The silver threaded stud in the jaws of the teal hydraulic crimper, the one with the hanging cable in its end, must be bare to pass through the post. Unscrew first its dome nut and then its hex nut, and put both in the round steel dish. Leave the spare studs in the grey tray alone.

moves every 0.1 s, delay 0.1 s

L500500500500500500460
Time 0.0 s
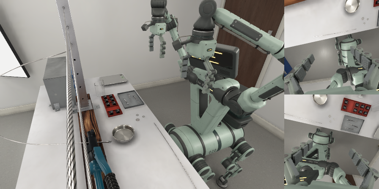C531 R518570473500600500462500593116e544540547 L546569384500600500462500592116e619548366

L496502500500500500460
L490506501500500501460e490505495
L478513501499500502500e483507494
L466521501499500502460e478505498
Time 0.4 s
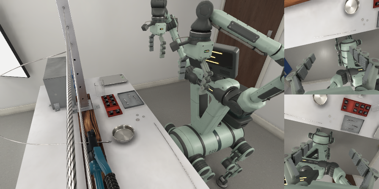C531 R518570473500600500462500593116e544540547 L542571384499600499462500592106e617548365

L459525502499500503460e475503501
L456527502499500504460e475503503
L455527501499500504460e474503504
L455528501498500505463e473504504
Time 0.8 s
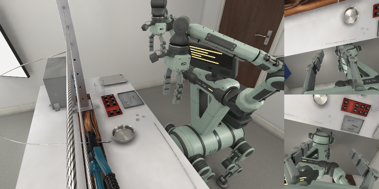C531 R518570473500600500462500593116e544540547 L524582385495600498462500593049e606550365

L455529501498500505500e473506504
L455529501498500505500e472507505
L455529501498500505500e472508506
L456529501498500506500e473509506
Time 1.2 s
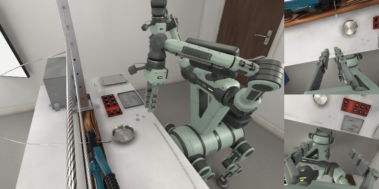C531 R518570473500600500462500593116e544540547 L504595385489599495462501593020e593553367

L456530501498500507500e474511506
L457531501498500507500e474511507
L458532500498500507500
L458533499497500508500
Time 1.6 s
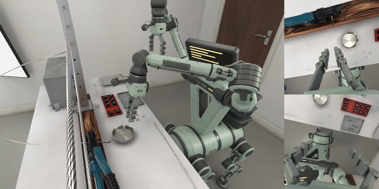C531 R518570473500600500462500593116e544540547 L485608386481598492462500593020e581557370

L463533498497500508500
L469531498497500508500
L478525498498500507500
L488517499
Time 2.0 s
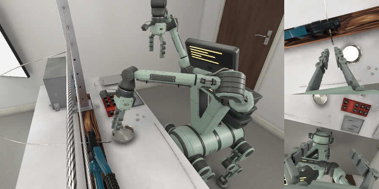C531 R518570473500600500462500593116e544540547 L470623385471595488462500593020e571564372

L495508499
L498503499
hold
hold
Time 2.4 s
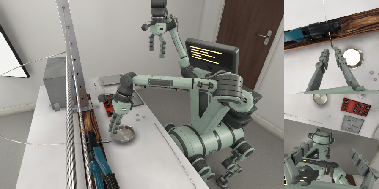C531 R518570473500600500462500593116e544540547 L468626385469594488462500593020e570566372

L501501500
L501510501e501498501
L501520502e500501499
L501527502e497509495
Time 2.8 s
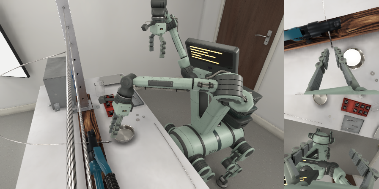C531 R518570473500600500462500593116e544540547 L468629385469594487462500593020e570566372

L500530500e495517490
L498523500e495515492
L497514499e496509496
L498506500
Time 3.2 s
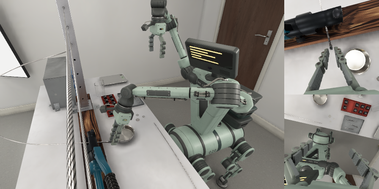C531 R518570473500600500462500593116e544540547 L468640385469594488462500593020e568571369

L499502500
hold
hold
L501498500500499500500
L502496501
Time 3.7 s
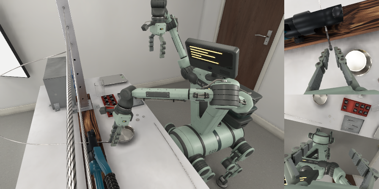C531 R518570473500600500462500593116e544540547 L468641385469594487462500592020e567572369

L501496504500499500500
L498500505
L495510503
L493520499
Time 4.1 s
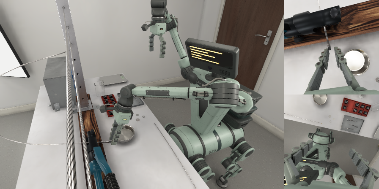C531 R518570473500600500462500593116e544540547 L467640387469594487461500592020e567571369

L492524498
L493523497
L499514492
L504502489
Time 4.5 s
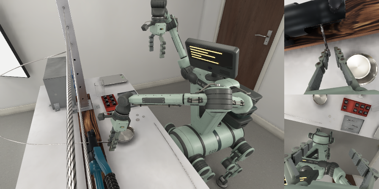C531 R518570473500600500462500593116e544540547 L465650385470594487461500592020e564576369

L507489493
L508480500
L508476502
L507478503e507487503
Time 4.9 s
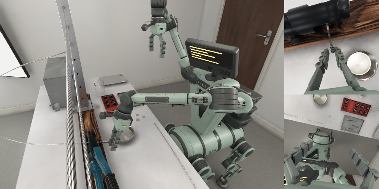C531 R518570473500600500462500593116e544540547 L467644383469594487461500592020e567575367

L502487507
L497497510
L494510507
L493520501
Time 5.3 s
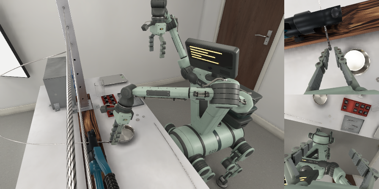C531 R518570473500600500462500593116e544540547 L468640387469594487461500592020e568571369

L492524498
L493523497
L498514493
L504502489
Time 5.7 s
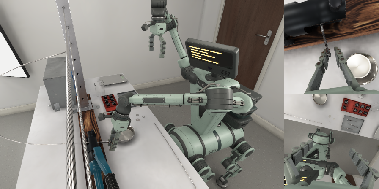C531 R518570473500600500462500593116e544540547 L465650385470594487461500592020e564576369

L507489492
L508480499
L508476503
L508478503e508486502
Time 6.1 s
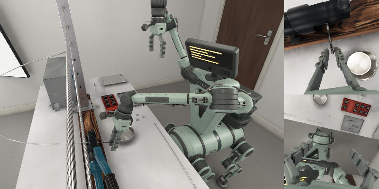C531 R518570473500600500462500593116e544540547 L468645383469594487461500592020e567575367

L504487504
L499496505
L498500504
hold
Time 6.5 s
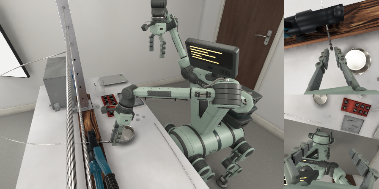C531 R518570473500600500462500593116e544540547 L469640385469594487461500592020e569571368

hold
hold
L499501503
L498501505
L498505504500501500500
